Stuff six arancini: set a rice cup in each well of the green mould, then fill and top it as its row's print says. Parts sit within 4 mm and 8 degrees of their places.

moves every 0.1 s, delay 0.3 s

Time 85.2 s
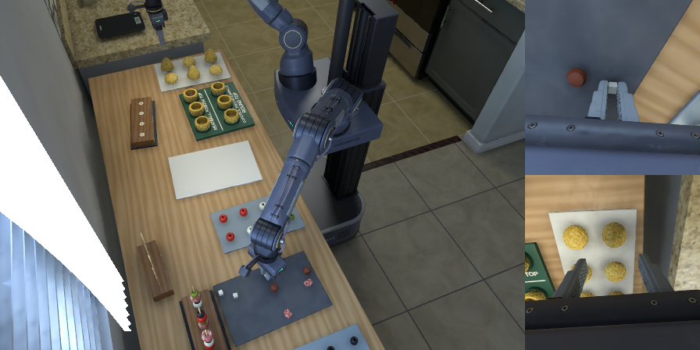C552 R395760636500600500465500594067e472691644 L505797387501600500432500574012e538713453

L500484504499501501500
L497475516499506501500
L494472529500512500500
L490474542500515500500
L488478550500515500500
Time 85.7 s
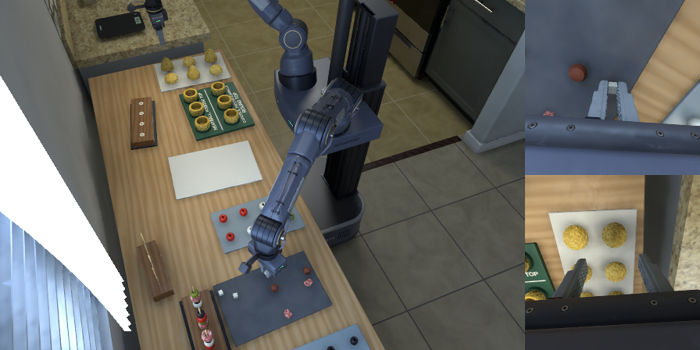C552 R395760636500600500465500594067e472691644 L505791389500600500435500576012e539707456

L488483554500514500500
L487486556500515500500
L488489556501515500500
L488490555501515500500
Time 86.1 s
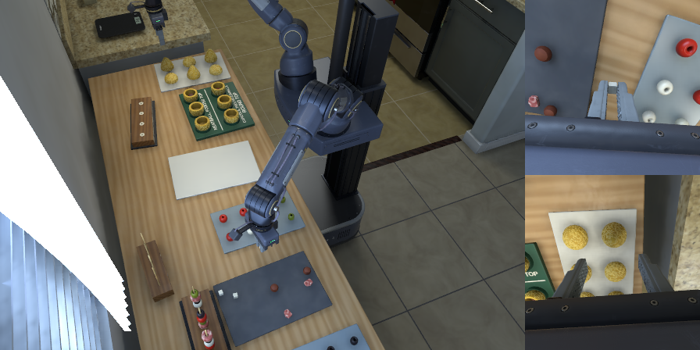C552 R395760636500600500465500594067e472691644 L500782408500600499452500588012e542689467

L488491554500514499500
L487492556500515500500
L487493556501514500500
L487494556501514500500
